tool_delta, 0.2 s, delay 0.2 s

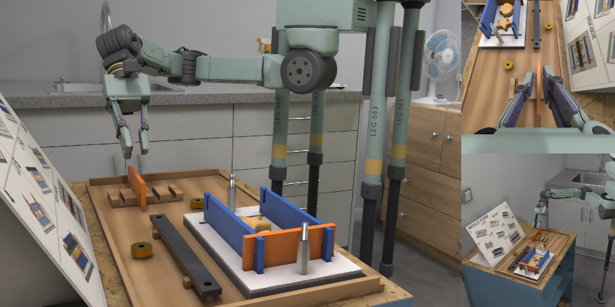R -171 182 859, 26 72 -64, -93 0 -37, 18. Base. Camera 1095, 0 22 98, 100 -2 0

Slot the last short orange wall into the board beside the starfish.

R490501512500500500500 B500500500
